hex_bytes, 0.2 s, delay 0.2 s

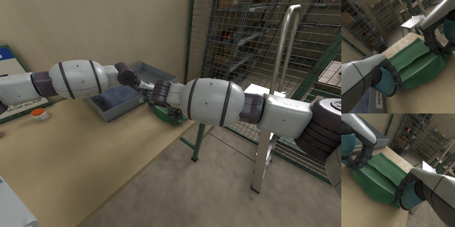R 24 477 510, 1 100 2, 58 -2 82, 0, tips 22 52 151, 29 71 154, 6 71 153. L -113 478 633, 1 100 0, -73 1 -68, 0, tips 22 -50 152, 29 -70 154, 6 -70 153. Base. Head 29 41. Camera 1321, 0 66 75, 100 0 0

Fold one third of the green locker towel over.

7FA86979283A7F9801FFF8008008008008008008008008007FA78D7937AF8087FEFF2800800800800800800800800800800800800800800
